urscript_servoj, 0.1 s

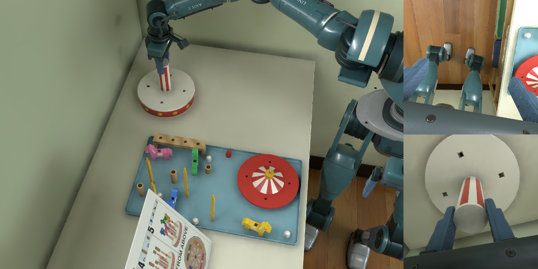R joints 76 116 -99 62 -75 74 -154, 70 -773 932, -2 -1 -100, 99 12 -2, 39. L joints 100 8 -86 102 -79 93 -85, 349 -47 1060, 0 0 -100, 0 -100 0, 110. Torso joints 418. Base. Camera 877 -272 1870, -53 -24 -82, -40 91 -1
servoj([1.3286, 2.0262, -1.7362, 1.0754, -1.3128, 1.2915, -2.6855]) # right
rq_move(164) # right
servoj([1.7418, 0.1421, -1.4964, 1.7854, -1.3841, 1.6301, -1.4865]) # left
rq_move(0) # left
set_torso([0.418])
set_base([0.000, 0.000, 0.0000])

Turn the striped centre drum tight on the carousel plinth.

servoj([1.3064, 2.0224, -1.7310, 1.0696, -1.2926, 1.2878, -2.4110]) # right
rq_move(254) # right
servoj([1.7432, 0.1419, -1.4951, 1.7846, -1.3826, 1.6313, -1.4867]) # left
set_torso([0.417])
set_base([0.000, 0.000, 0.0002])
